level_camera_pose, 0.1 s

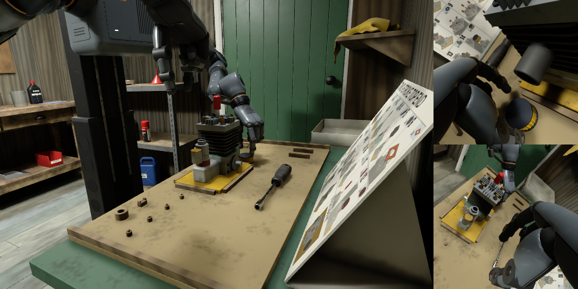R -61 16 471, 0 100 0, 49 0 87, 26, tips 17 17 124, 26 75 125, 6 44 75, -13 40 66. L 88 238 820, -1 100 0, -50 0 87, 38, tips 17 -9 123, 27 -83 125, 6 -43 75, -13 -40 66. Base. Camera 301, -1 26 96, 100 5 0
R485504368500600500549500587026t500500500i500500500m500500500r500500500 L522560455499600500450500587038t500500500i500500500m500500500r500500500 B500500500

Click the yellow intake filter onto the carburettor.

L522560455500600500450500586037t500499500
